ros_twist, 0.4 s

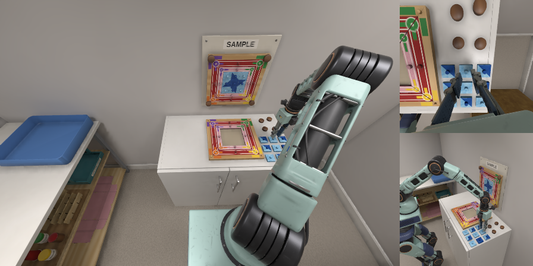R 513 -319 858, -1 -1 -100, 26 -97 0, 28. Base. Camera -4 133 1509, 63 -1 -77, -2 -100 0

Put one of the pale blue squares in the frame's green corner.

twist: {linear: {x: 0.000, y: 0.005, z: -0.033}, angular: {x: 0.02, y: 0.00, z: 0.00}}
gripper: {position: 0.028}
cmd_vel: {linear: {x: 0.000, y: 0.000}, angular: {z: 0.000}}
